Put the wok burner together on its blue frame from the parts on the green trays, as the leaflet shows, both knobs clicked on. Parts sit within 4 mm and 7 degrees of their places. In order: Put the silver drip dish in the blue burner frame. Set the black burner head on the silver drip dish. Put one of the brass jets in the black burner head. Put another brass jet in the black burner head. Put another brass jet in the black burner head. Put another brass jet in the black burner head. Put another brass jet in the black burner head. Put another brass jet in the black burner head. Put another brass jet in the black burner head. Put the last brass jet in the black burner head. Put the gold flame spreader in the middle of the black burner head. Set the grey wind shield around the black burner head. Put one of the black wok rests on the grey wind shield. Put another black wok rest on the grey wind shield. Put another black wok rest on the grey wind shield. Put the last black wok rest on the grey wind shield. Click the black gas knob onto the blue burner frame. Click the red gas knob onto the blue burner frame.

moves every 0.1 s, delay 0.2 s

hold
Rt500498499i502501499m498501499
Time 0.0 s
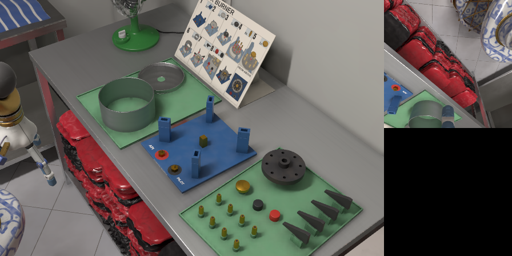C543 R403706440500600500417500555142t500418647i571541647m429541647e334686446

Rt500490495i509505495m491505495
Rt500481488i518510489m482510489
Rt500475482i522513484m478512484
Rt500482485i517510486m483510486
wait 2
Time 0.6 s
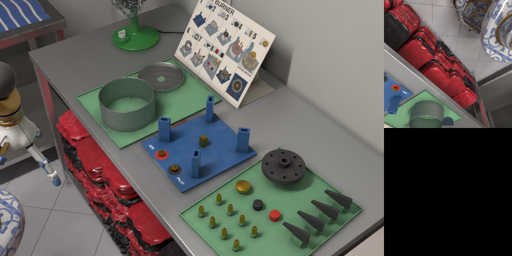C543 R403706440500600500417500555142t500396633i589551635m411551635e334686446

Ri502501498m498501498
hold
R500498500
R500494500e500494500
R500489500e499488500
R500483500e499482499
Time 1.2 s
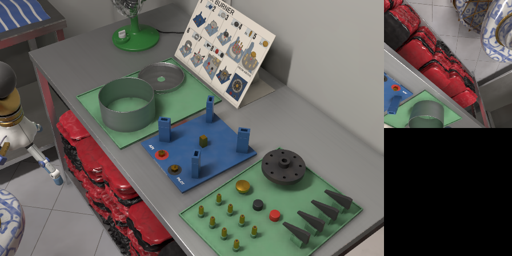C543 R403706440500600500417500555142t500391627i595555629m405555629e334686446

R500478500e501479500
R500474500e503478502
R500475500e503479503
R501478500e502479502
R501479500e500479500
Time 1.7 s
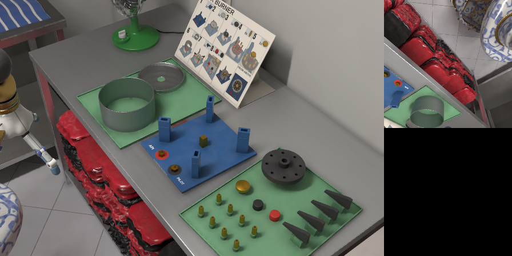C543 R403696440500600500417500555142t500391627i596555629m405555629e334677447

R500479500e500479499
R500478500e500478502
R500478500e500478502
R500478500e500478502
R500480500e499480498
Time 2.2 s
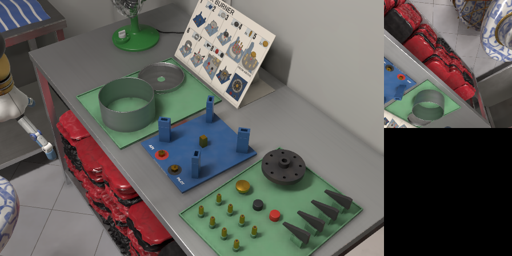C543 R403683440500600500417500555142t500391627i596555629m405555629e335663447

R500480500e500480499
R500479500e500479501
R500479500e500479499
R500479501e500479500
R500480500e500480498
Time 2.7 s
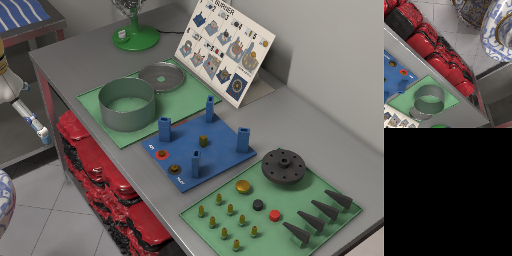C543 R403673440500600500417500555142t500391627i596555629m405555629e335654447

R500480500e500480498
R500480500e500480499
R500480500e500480500
R500484500e498480498
R500489500e496484497
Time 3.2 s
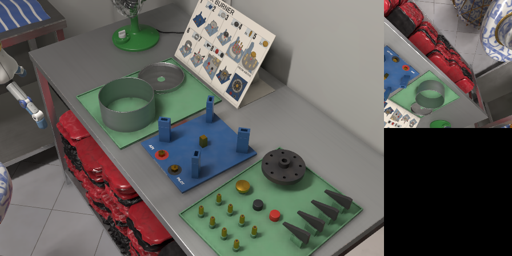C543 R403661440500600500417500555142t500391627i596555629m405555629e334641447

hold
hold
hold
hold
R500499500
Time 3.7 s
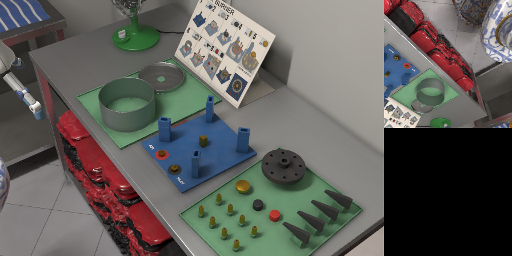C543 R403658440500600500417500555142t500391627i596555629m405555629e333637446

hold
B504500497
B511500490
B519499482
B527499475
B534499469
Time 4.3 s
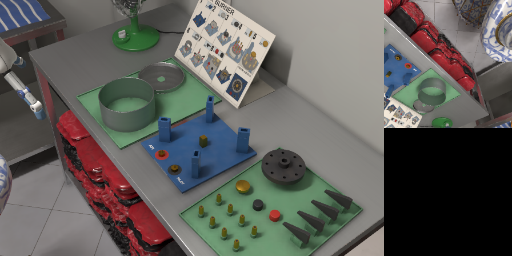C543 R405657441500600500418500558142t500391627i596555629m405555629e336637449

B539498464
B543497460
B547497457
B549497455
B549497456
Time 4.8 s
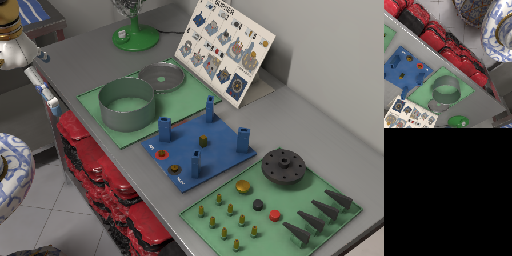C543 R414657446500600500426500567142t500391627i596555629m405555629e345637461

B547498458
B543498460
B539498464
B533498470
B526499477
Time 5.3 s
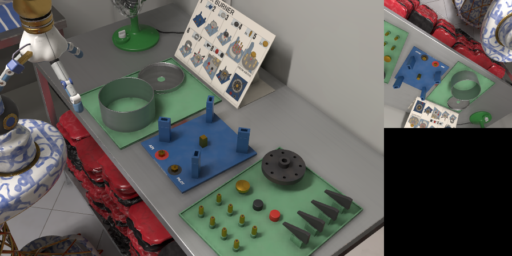C543 R427657452500600500437500578142t500391627i596555629m405555629e361637477

B518500484
B509500491
hold
hold
hold
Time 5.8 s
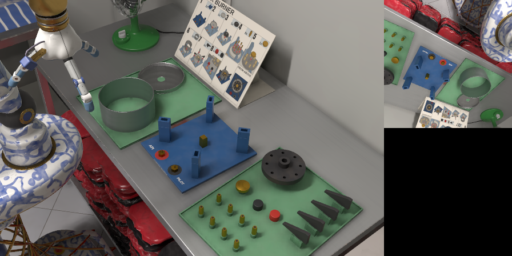C543 R432657453500600500442500582142t500391627i596555629m405555629e370637483

hold
hold
R501500501
R505503506
R510508512
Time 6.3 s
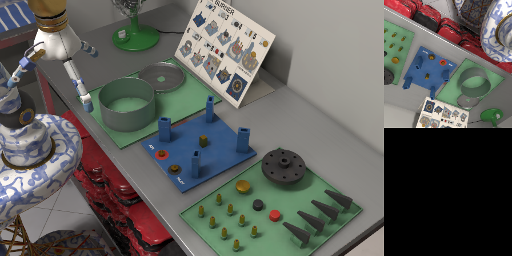C543 R432657453500600500442500582142t500391627i596555629m405555629e370637483

R518514520500499500500
R525518527
R529520533500498500500
R531522536
R532524537
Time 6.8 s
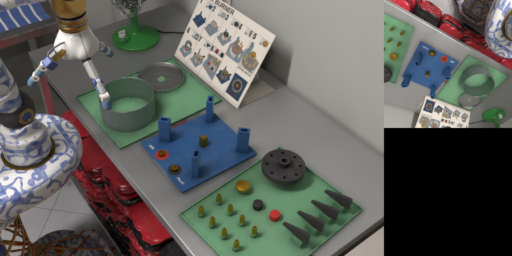C543 R441664463499600500441500581142t500391627i596555629m405555629e371636486

R532524537501499499500
R531524538501498499500
R530524539
R528524539500499499500
R526525541500498499500
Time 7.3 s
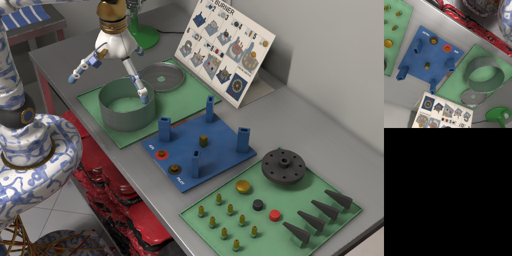C543 R458677482499600500439500579142t500391627i596555629m405555629e380634496

R524525542
R523525542501499499500
R522526542501499499500
R522526543501498499500
R520526544
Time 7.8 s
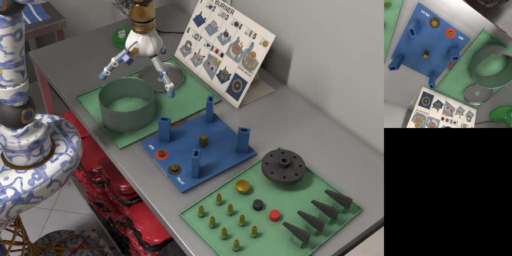C543 R472692506499600500437500578142t500391627i596555629m405555629e392636515

R517526544500498499500
R514526545e511509527
R512526546501498499500e510510527
R511526547
R510526546501498499500
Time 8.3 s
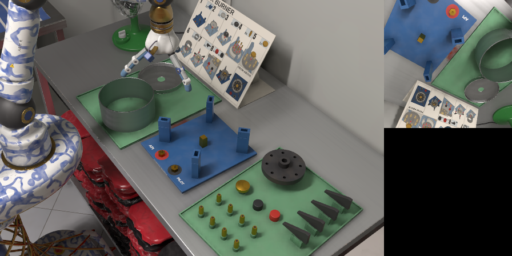C543 R480704527499600499435500576142t500391627i596555629m405555629e399640526

R509526547
R507526547
R505526547501499500500
R502526548501498500500e506517526
R500526548501498499500
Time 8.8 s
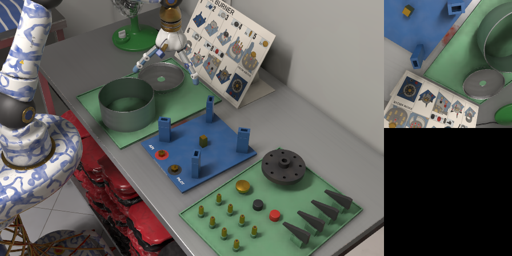C543 R485718552500600500433500574142t500391627i596555629m405555629e405647540

R498525548500498499500
R497525548
R496526548501498500500
R495525547
R493524546501499499500e502521522
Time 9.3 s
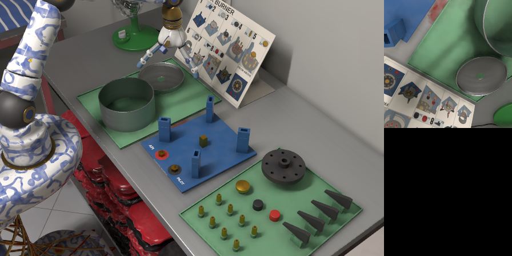C543 R485734581500600499430500572142t500391627i596555629m405555629e409658555

R491525547501498499500e500523523
R488525548e500523522
R487523546501499500500e500523520
R486523546501498500500
R486523546
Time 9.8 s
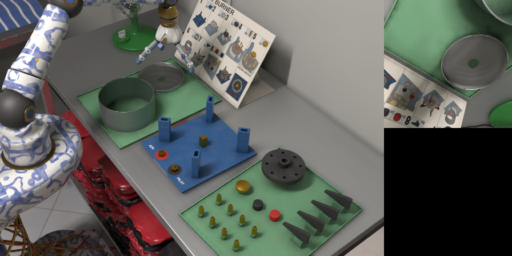C543 R480747606500600499429500570142t500391627i596555629m405555629e410671567

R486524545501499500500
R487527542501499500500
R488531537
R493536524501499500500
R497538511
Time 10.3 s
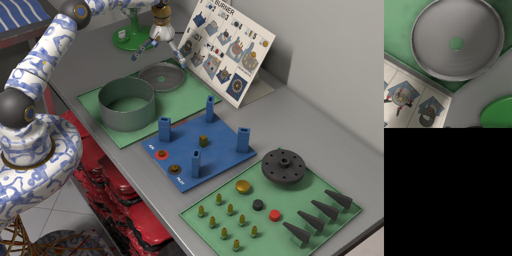C543 R472761629500600499427500568142t500391627i596555629m405555629e413688575

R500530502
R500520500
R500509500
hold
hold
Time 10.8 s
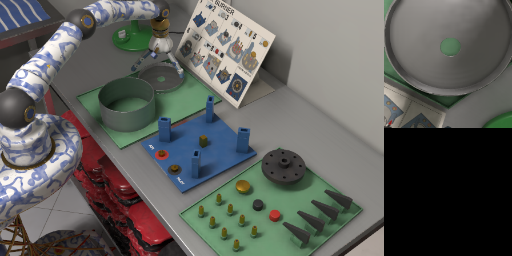C543 R471775632500600500427500568142t500391627i596555629m405555629e414695577

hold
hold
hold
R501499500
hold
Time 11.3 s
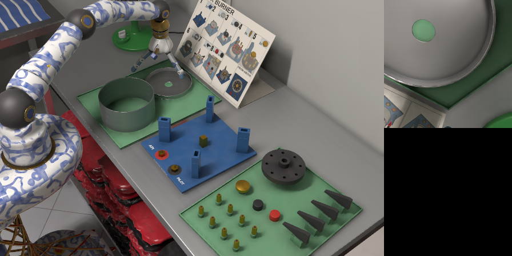C543 R471775632500600500427500568142t500391627i596555629m405555629e414695577

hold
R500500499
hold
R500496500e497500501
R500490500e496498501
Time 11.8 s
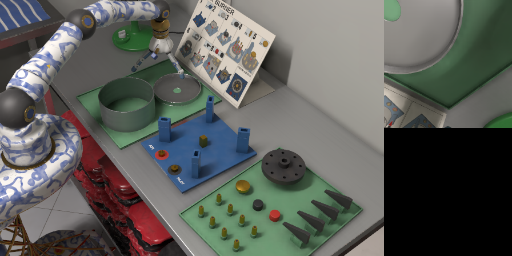C543 R472775632500600500427500568142t500391627i596555629m405555629e414695577

R500481500
R501471498
R506470493500499500500
R513476485500497500500
R522485477500496500500
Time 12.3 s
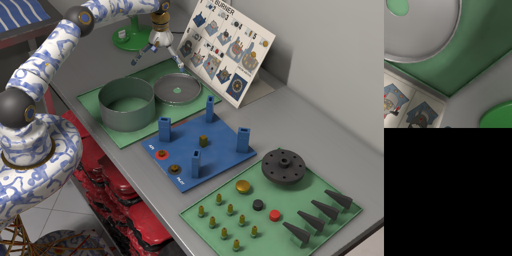C543 R472765631500600500426500568142t500391627i596555629m405555629e413692577

R528494470500495500500
R528503470500495500500
R523512475500495500500
R515521483
R507529491499499499500
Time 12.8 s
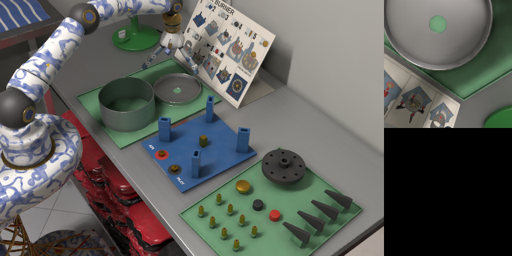C543 R484762618500600501421499562142t500391627i596555629m405555629e419686571

R502528498e500513505
R500521500e499511505
R500512500e499506503
hold
hold
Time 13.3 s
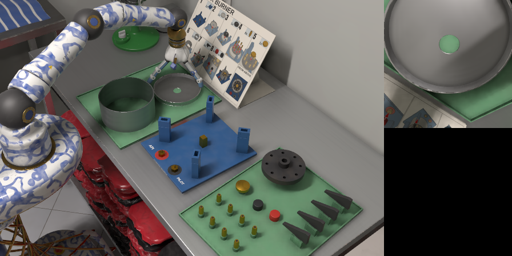C543 R487774614500600500420500560142t500391627i596555629m405555629e421692572

hold
R499508499
R498517499
R498524500
R498526500t500503503i497499502m503499502
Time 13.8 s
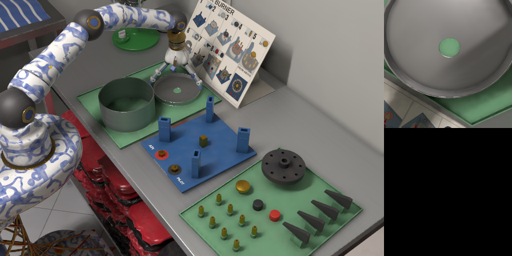C543 R487777614500600500420501560142t500391627i596555629m405555629e421692572

R499523499t500509508i492495506m508495506
R500518499t500512510i489494508m511494508
R500509500t500512509i489494508m511494508
R500503500t500513509i491495507m510495507
Rt500504502i496498503m504497503
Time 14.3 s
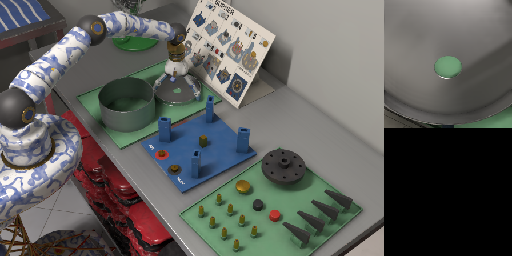C543 R487788614501600500420501560142t500401636i587550635m412551634e422698573

Rt500513506i483490509m517490510
Rt500523509i469482514m531481514
Rt500526510i465480514m535479514
R500501500
R499495500
R499486500
R500473500
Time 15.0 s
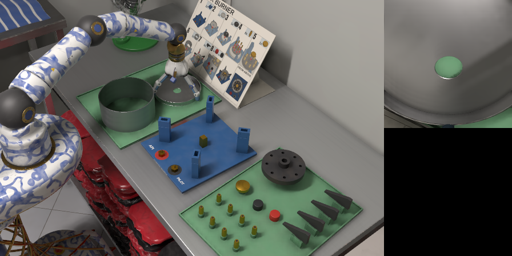C543 R487788614500600500420500560142t500404637i585550636m414550636e422697573

R500461500e495482497
R500453500e495480496
R501450497e496479494
R505457487500501500500
R508467475500503501500
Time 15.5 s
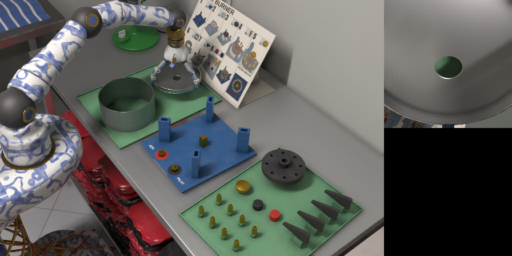C543 R487770614501600500420501560142t500404637i585550636m414550636e420690572

R512480463500505501500
R514489453500506500500
R515493449500506500500
R516495448499506500500e504486486
R516497448499507500500e506490487
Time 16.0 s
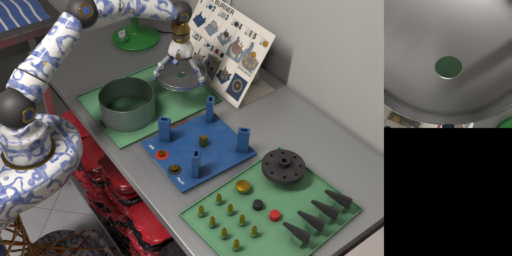C543 R493758594500600501426500567142t500404637i585550636m414550636e420675563

R516499449499507500500e508491486
R515499449500507500500e511491484
R515499449500506500500e512493484
R516499448499506500500
R516498448499507500500
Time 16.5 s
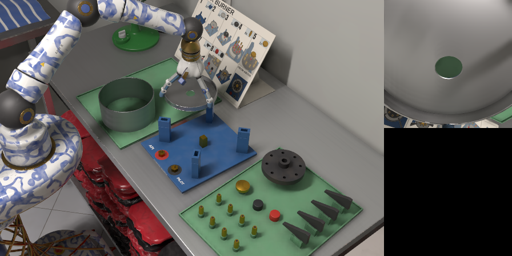C543 R500757569500600501434499575142t500404637i585550636m414550636e423671557

R515499449500507500500
R515501452500506500500t500523509i466480514m535480514
R512510460499505500500e515507489
R509520471499504500500e514512495
R504531485e512514499
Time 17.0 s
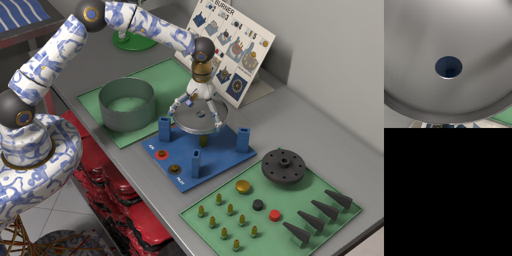C543 R509759540500600501443499582142t500404637i585549636m415550636e432670546

R501535494e510515502
R500529498
R500519500
R499509501
hold
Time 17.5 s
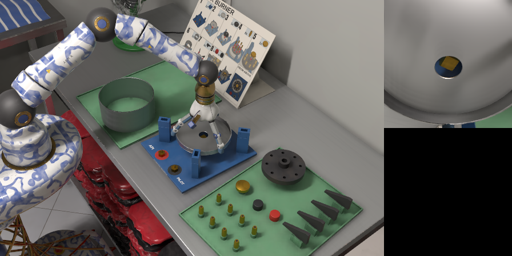C543 R510774536500600500445500583142t500404637i585549636m415550636e438677546

Ri465481514
hold
R500500500
R500504501
R500509501501501500500
R500515501
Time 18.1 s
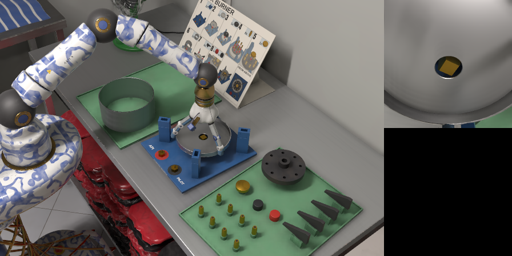C543 R510775537500600500445500583142t500404637i585550636m414550636e438677546

R500518500500500500500
R500517500
R500514500
R500508499
hold
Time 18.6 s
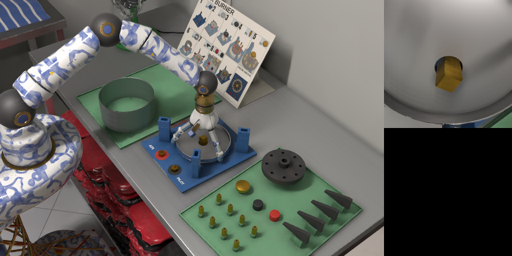C543 R510783537500600500445500583142t500404637i585550636m414550636e440681546

hold
Rt500517507i474486512m526485512
Rt500505503i492495505m508495505
Rt500499500i501500500m499500500
R500499500t500499499i501501499m499501499
Rt500499499i501501499m499501499
Rt500498498i502501498m498501498
Rt500494495i506503496m495503497
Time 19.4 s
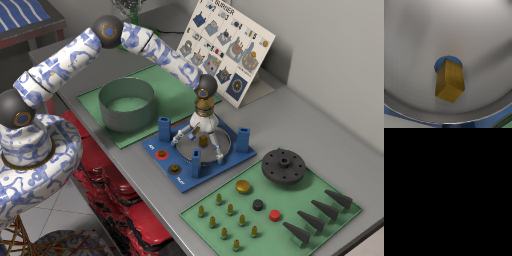C543 R510785537500600500445500583142t500401635i587551635m412551634e441682546

Rt500493494i506503496m495503497
Ri504502497m497502498
hold
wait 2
R500493500
R500485500
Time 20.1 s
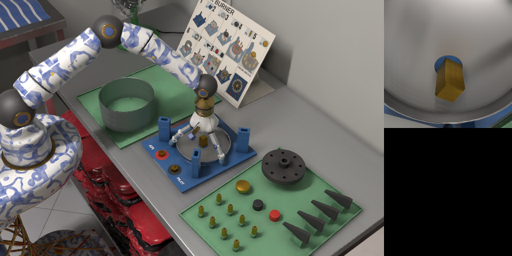C543 R510785537500600500445500583142t500394629i592553631m408554631e441682546

R499476500e493489501
R500468500t500503503i497498502m502498502e491486501
R500460500t500509508i492495506m508495506e490483498
R500457500t500512510i489494509m511494508e490482496
R500460500t500512509i490494508m510494507e491484496
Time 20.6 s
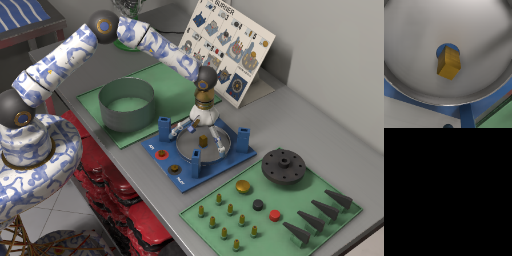C543 R510775537500600501445500583142t500394629i591553632m408553631e438677546

R501466500t500512508i491495507m508496506e493488496
R501475500t500511507i489494507m509494507
R500484500t500510506i488493506m510494507
R500492500t500508504i489493505m511494506
Rt500507502i491495502m511494503
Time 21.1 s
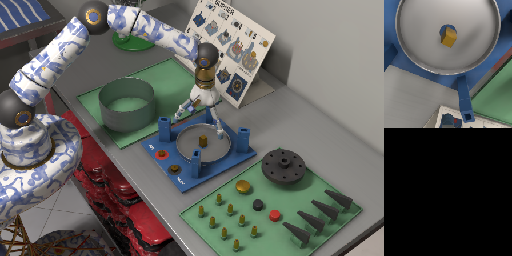C543 R510755537500600501445500584142t500413644i576544643m422545642e433669544

Rt500506501i491495501m510495502
Rt500505500i490494500m510494500
Rt500505500i490494500m510494500
Rt500508500i490494500m509494500
Rt500509500i490494500m510494500 B500498500
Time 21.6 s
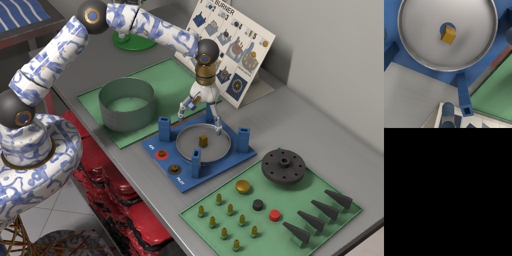C543 R510754537500600500445500584128t500424647i560535647m439536647e433669544

Rt500509500i490494500m510494500 B501493500
Rt500508500i490494500m510495500 B502485500
Rt500508500i490494500m510494500 B502477500
Rt500508500i490494500m510494500 B502469499
Rt500509500i490494500m510494500 B502461499
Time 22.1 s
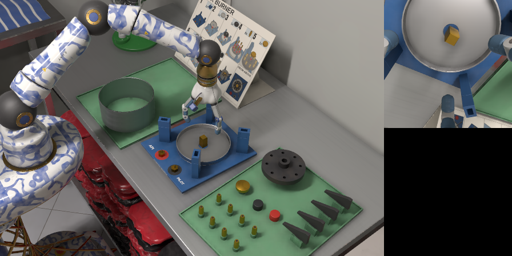C543 R513754534500600500445500584098t500437647i546526647m453527647e437669539

Rt500510500i489494500m510494500 B503455500
Rt500510500i495497500m510494500 B504450500
Rt500509500i495497500m505497500 B504445500
Rt500511500i497498500m505497500 B504441499
Rt500512500 B505438499
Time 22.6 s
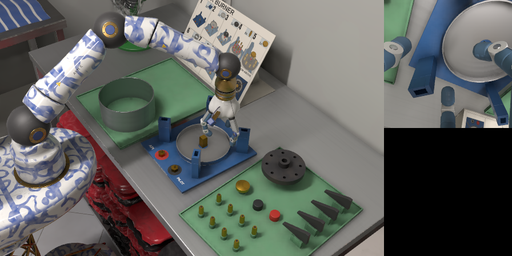C543 R526754518500600500445500584069t500450647i533519647m466520647e448669525

Rt500503499i496498499m505497499 B505438499
Rt500510497i486492495m514492495 B505438500
Rt500502499i499499499m501500499 B504440500
Rt500510498i493496498m507496498 B504442500
Rt500500501i507504502m493504502 B504445499
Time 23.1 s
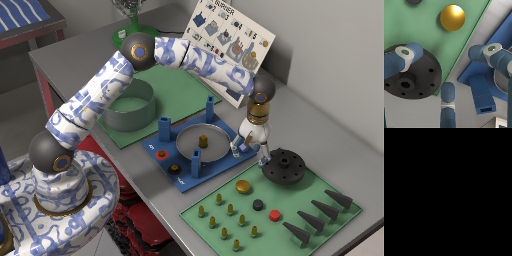C543 R547754492500600500445500584051t500462646i527515646m474515646e469669499

B504450499
Ri506504502 B503456500
B502464500
B502471500
B502479500
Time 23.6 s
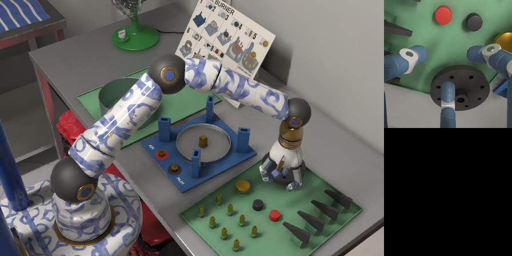C543 R565754469500600501445500584051t500466646i529517646m472516646e489669475

B501487500
hold
hold
hold
hold
